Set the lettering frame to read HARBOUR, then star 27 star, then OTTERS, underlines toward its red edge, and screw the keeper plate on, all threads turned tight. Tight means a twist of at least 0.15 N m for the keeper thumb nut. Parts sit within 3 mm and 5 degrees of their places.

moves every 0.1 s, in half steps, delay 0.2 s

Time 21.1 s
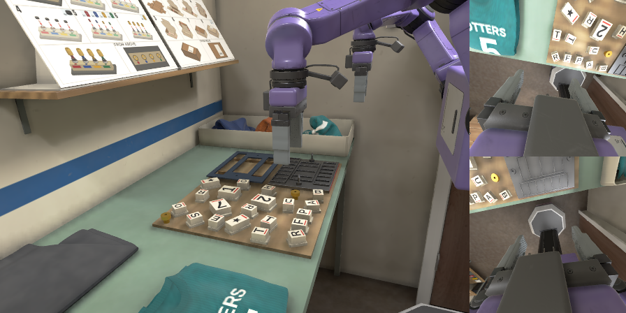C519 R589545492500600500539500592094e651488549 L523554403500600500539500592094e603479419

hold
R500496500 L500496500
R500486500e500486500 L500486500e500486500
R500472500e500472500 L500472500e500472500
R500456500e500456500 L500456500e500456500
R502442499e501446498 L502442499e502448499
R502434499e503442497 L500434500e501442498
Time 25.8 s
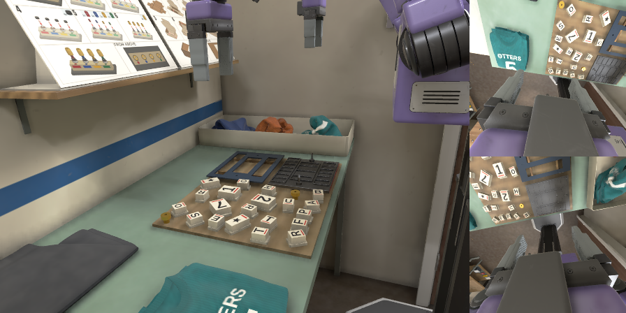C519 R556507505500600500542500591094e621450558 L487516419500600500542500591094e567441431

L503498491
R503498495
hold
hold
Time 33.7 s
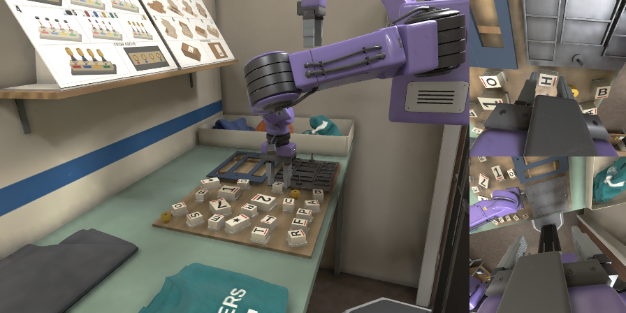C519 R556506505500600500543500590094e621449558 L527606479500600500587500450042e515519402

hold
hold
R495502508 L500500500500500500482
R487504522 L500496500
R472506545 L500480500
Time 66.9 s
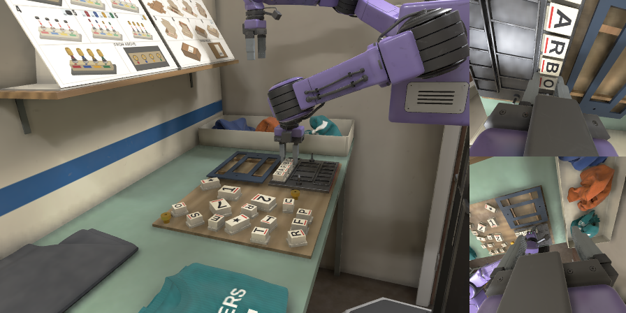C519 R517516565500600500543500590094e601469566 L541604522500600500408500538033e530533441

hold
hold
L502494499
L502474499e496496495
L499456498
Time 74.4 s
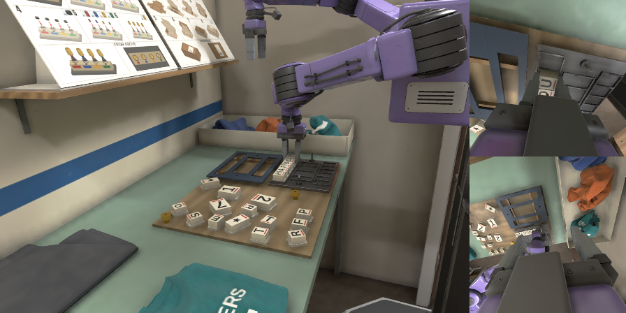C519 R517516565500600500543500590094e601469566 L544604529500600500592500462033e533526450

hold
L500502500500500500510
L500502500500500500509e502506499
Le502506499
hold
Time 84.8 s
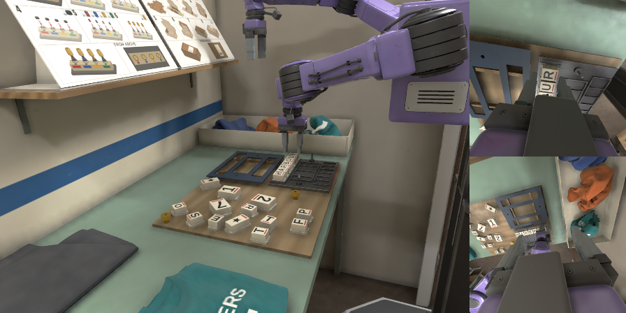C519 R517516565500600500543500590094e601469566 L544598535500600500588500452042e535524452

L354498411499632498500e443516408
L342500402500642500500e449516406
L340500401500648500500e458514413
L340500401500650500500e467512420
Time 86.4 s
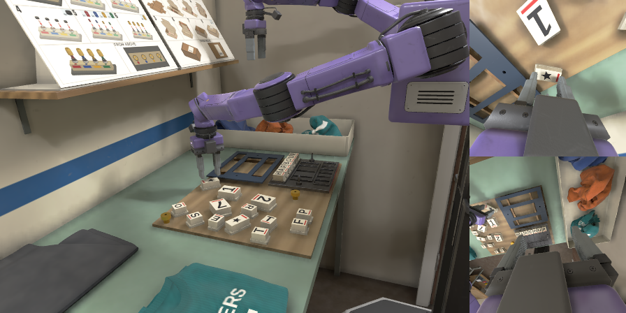C519 R517516565500600500543500590094e601469566 L473600492500600500407500462042e521529426

hold
L500500500500500500522
hold
hold
hold
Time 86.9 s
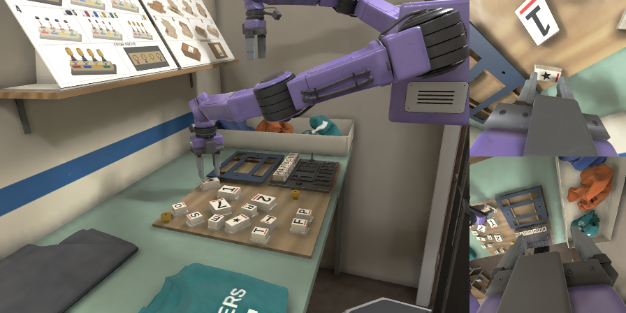C519 R517516565500600500543500590094e601469566 L473600492500600499407500462059e521529426

L500510500
L500528500
L500540500
L501540502
L500530500
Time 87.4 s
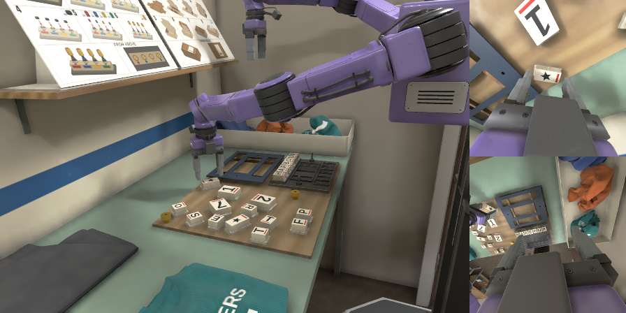C519 R517516565500600500543500590094e601469566 L473603492500600499407500462064e522530427

hold
hold
hold
hold
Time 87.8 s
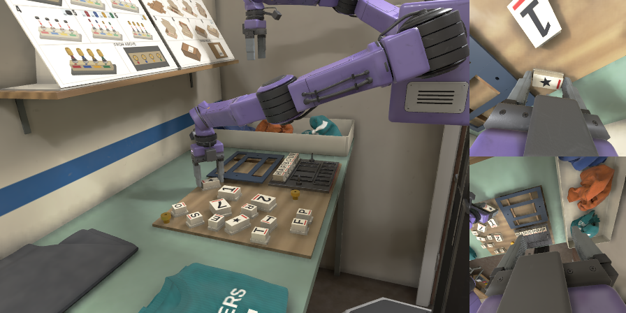C519 R517516565500600500543500590094e601469566 L473607492500600499407500463064e523531429

L500500500501500502482
hold
hold
hold
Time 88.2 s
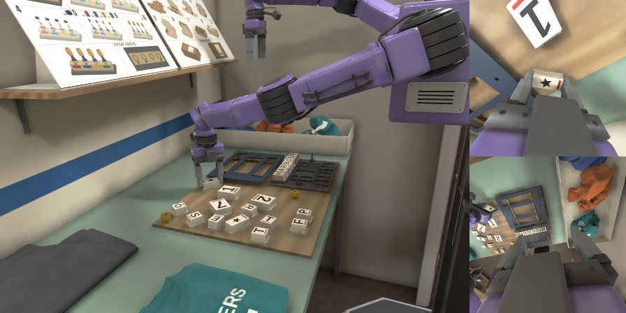C519 R517516565500600500543500590094e601469566 L473607492500600500407500462055e523531428

L500496500
L500480500
L500460500
L500444500
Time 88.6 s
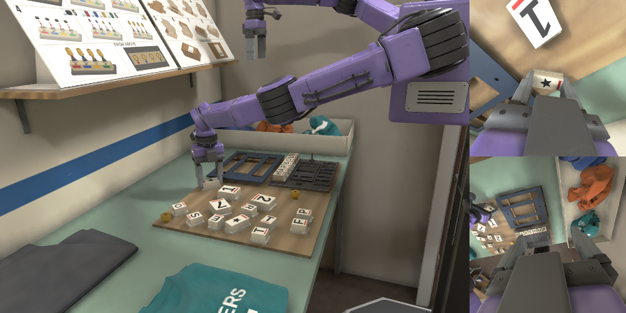C519 R517516565500600500543500590094e601469566 L473607492499600500407499463055e523531428

L502438499499498498500e489480478
L513444499501490497500
L528458500499476498500
L554470501500452500500
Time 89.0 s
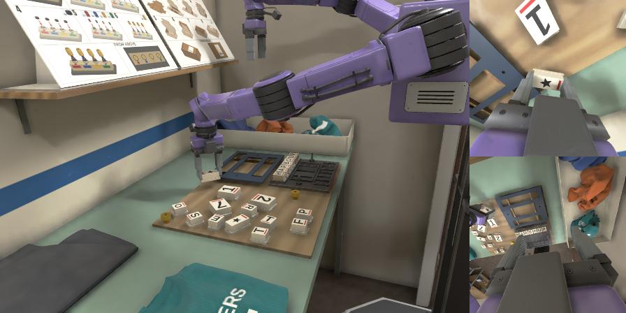C519 R517516565500600500543500590094e601469566 L473598492500600500408500461055e520528424

L582480501500426500500e487496449
L614488501502398499500e488500442
L640496502501376497500e490494446
L655500502501362497500e492490456
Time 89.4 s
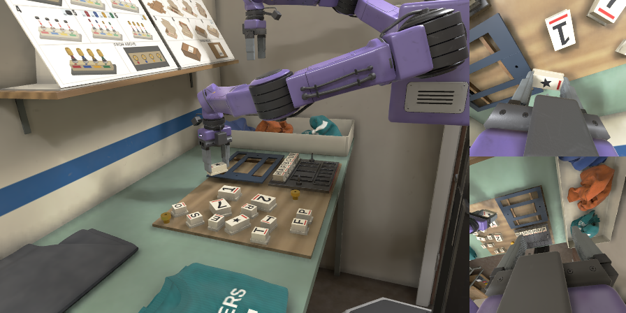C519 R517516565500600500543500590094e601469566 L484594492499600500426499432055e518527416

L662500502500354496500e493486471
L665502501500352496500e494486485
L665502501500352496500e495484498
L665500501499352496500e496482512
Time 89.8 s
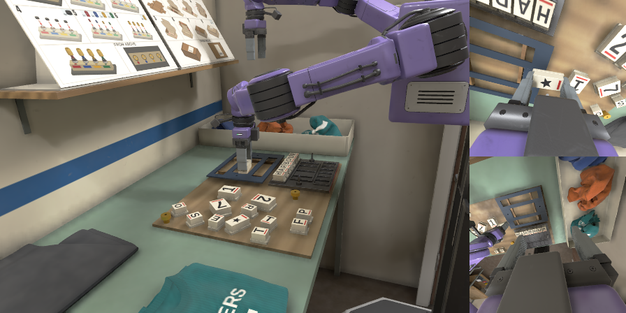C519 R517516565500600500543500590094e601469566 L508594493499600501494501400055e517525410

L663502501499354496500e498482522
L648502501499366496500e500484532
L629508502499382498500e502492533
L599512500499410498500
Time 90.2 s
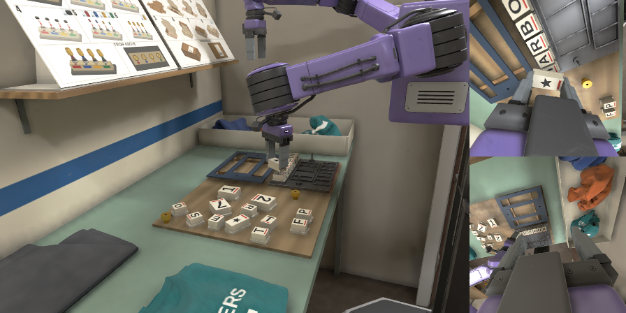C519 R517516565500600500543500590094e601469566 L533594493500600501566501425055e516522412

L569514501499438498500
L539512500501464497500
L520506501
hold
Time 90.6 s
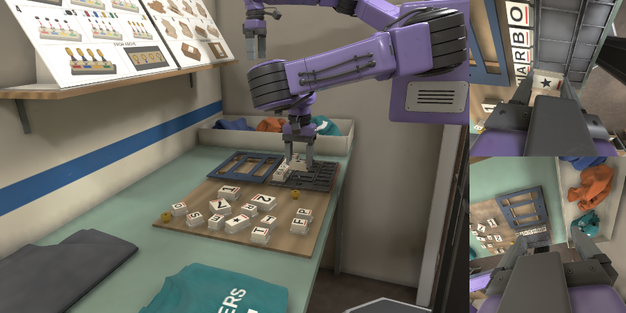C519 R517516565500600500543500590094e601469566 L546596493500600500591500458055e517522417

L504500499500498500500
hold
hold
L500516500
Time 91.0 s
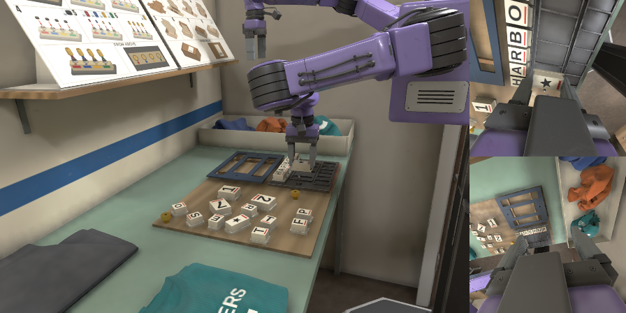C519 R517516565500600500543500590094e601469566 L547596493500600501592500461055e517522417

L500532500
L500542500
L500540500
L500532500e506522500
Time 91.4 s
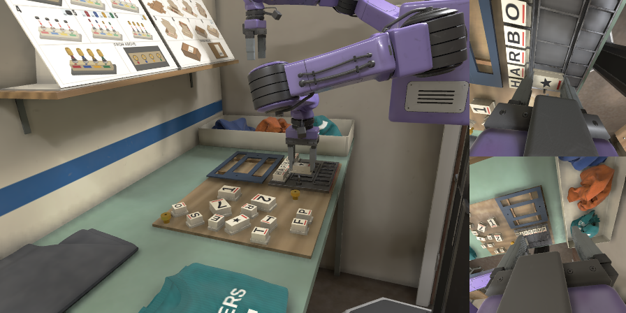C519 R517516565500600500543500590094e601469566 L547600493500600500592500461055e518524417

L500524500
hold
L500506500
hold
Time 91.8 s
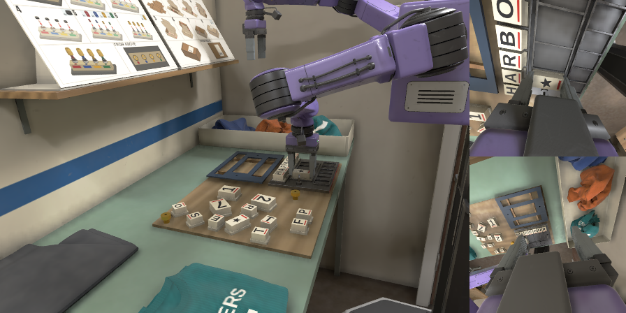C519 R517516565500600500543500590094e601469566 L547604493500600500592500461055e518526417

hold
L500502500500498500510
L500502500500498500509
hold
L500500500500500500500
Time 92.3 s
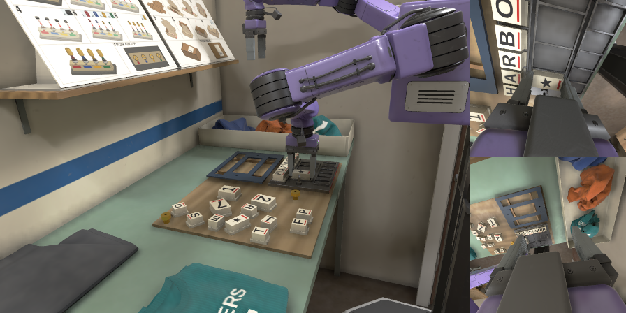C519 R517516565500600500543500590094e601469566 L547605493500600500592500461064e518527417

L500488500
L500464500
L496452495e492478490
L488456485500502500500e490478480
L473472468500504500500e490486459
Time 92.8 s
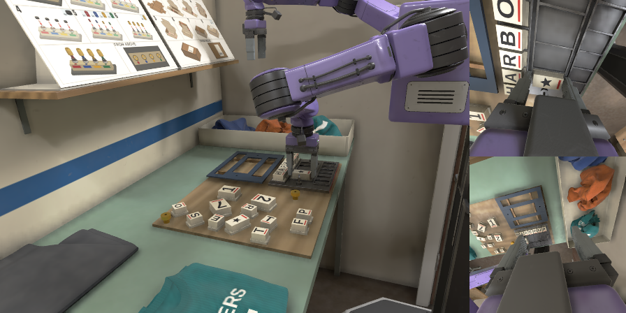C519 R517516565500600500543500590094e601469566 L547602493500600501592500461064e518524417

L454484447500506500500e489486433
L432490423500510500500e491486405
L412494401500512500500e497484381
L398498385498514501500e505484369
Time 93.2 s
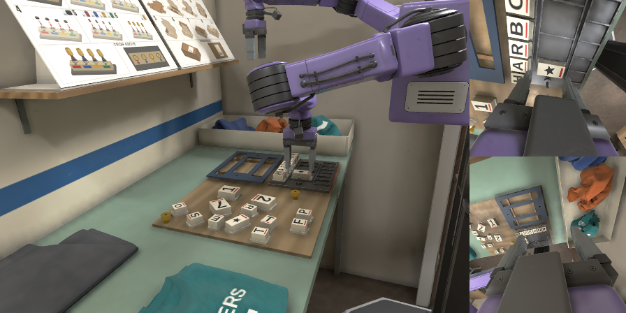C519 R517516565500600500543500590094e601469566 L542597488500600501591500459064e516522408

L392498376498516501500e517484365
L396502379498516501500e523484377
L406508390498514501500e527488393
L423516412498510501500e525496422
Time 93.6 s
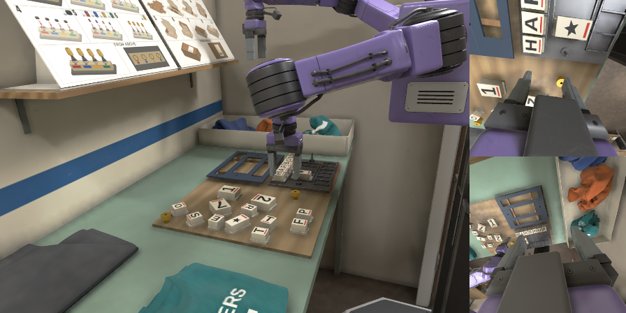C519 R517516565500600500543500590094e601469566 L526597470500600501588500452064e518519387

L445522435498508501500
L465520460
L481514479
hold
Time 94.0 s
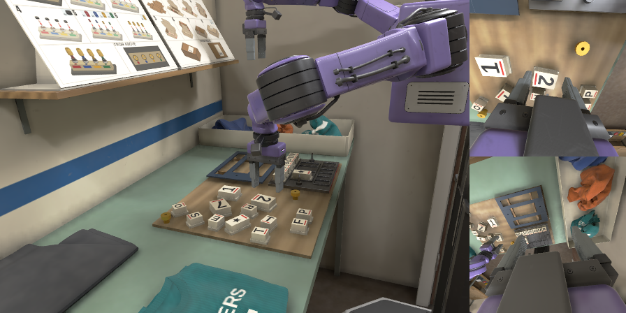C519 R517516565500600500543500590094e601469566 L515599457500600500585500447064e521519376

hold
hold
hold
L500518500
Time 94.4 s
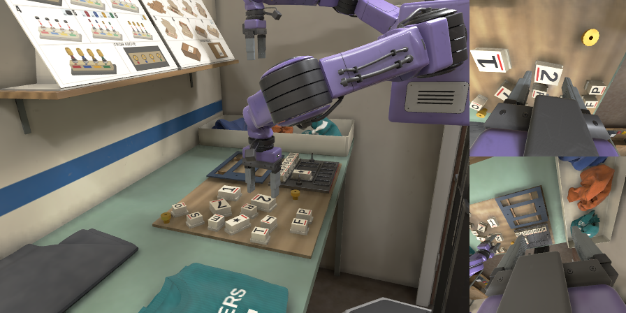C519 R517516565500600500543500590094e601469566 L513600455500600500585500447064e522519376

L500536500
L502544499
L500538500
hold
hold
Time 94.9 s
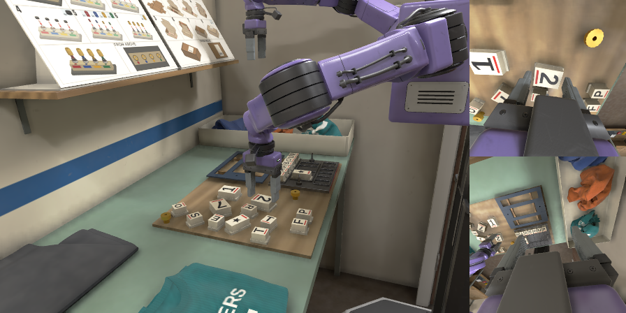C519 R517516565500600500543500590094e601469566 L513605455500600500585500447064e521521377

L500504500
hold
hold
hold
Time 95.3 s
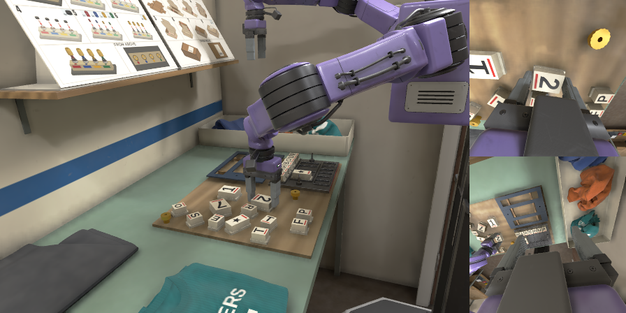C519 R517516565500600500543500590094e601469566 L513607455500600500585500447064e521522378

L500500500500500500482
hold
hold
hold
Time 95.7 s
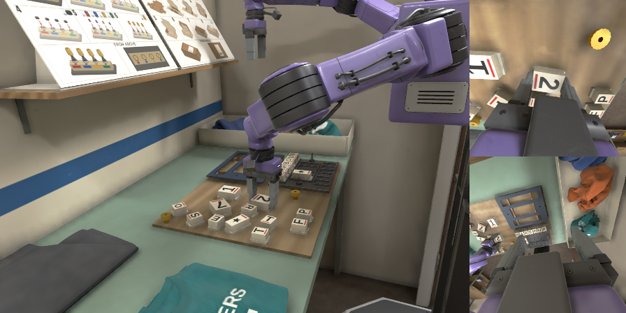C519 R517516565500600500543500590094e601469566 L513607455500600500585500447055e521522378

L500496500
L500480500
L500460500
L500444500e501480487
L503438501500502500500e501478487
L504444505500510500500e500482494
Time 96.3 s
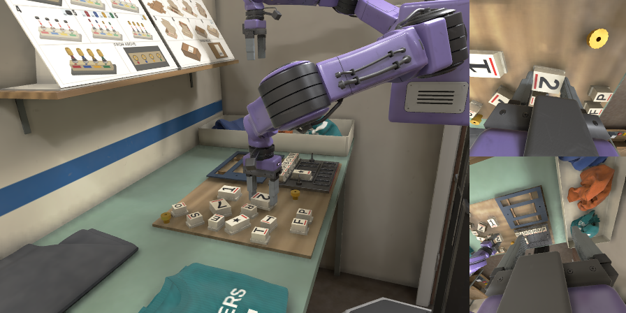C519 R517516565500600500543500590094e601469566 L513604455500600500585500447055e521520376

L511458513500522500500e496486501
L521472526500546500500e492496514
L532480539500570500500e488502530
L542488554500596500500e484508547
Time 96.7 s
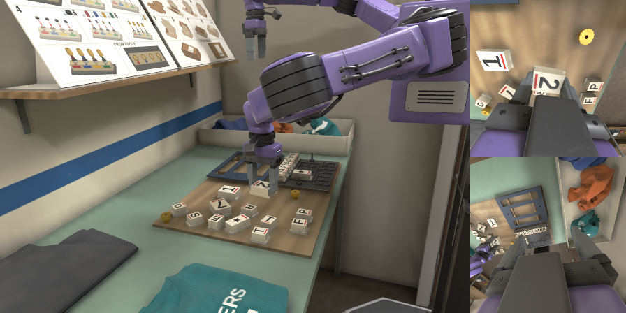C519 R517516565500600500543500590094e601469566 L514596456500600500581500441055e521517376

L553494565500616500500e483516560
L558498572500630500500e482520571
L561500575500634500500e485522577
L562500577500638500500e487522578
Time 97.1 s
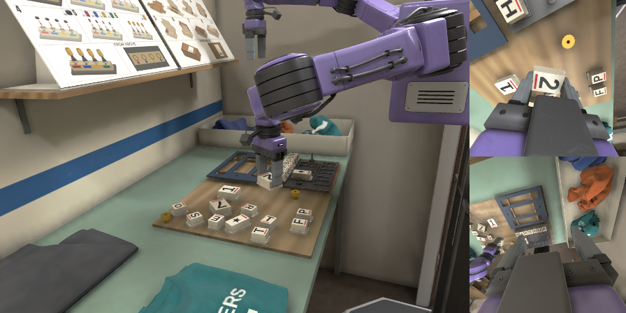C519 R517516565500600500543500590094e601469566 L520594465500600500540500408055e518519385

L562498577502638499500e492522578
L562498577502638499500e496522583
L562498577502638499500e499524582
L562500577500638500500e505526584
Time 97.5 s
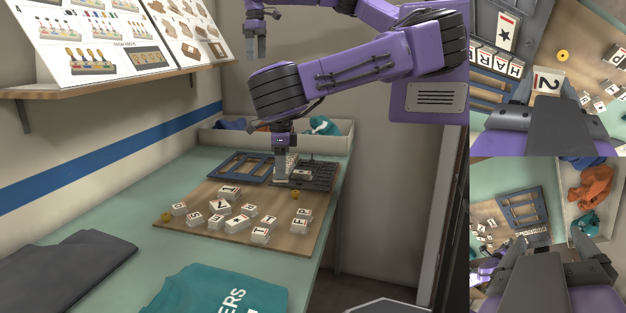C519 R517516565500600500543500590094e601469566 L530594477500600500467500406055e517523397

L562500577502638499500e509526584
L562500577503638501500e513526583
L561498575503636501500e516524582
L556502568503626501500e520524574
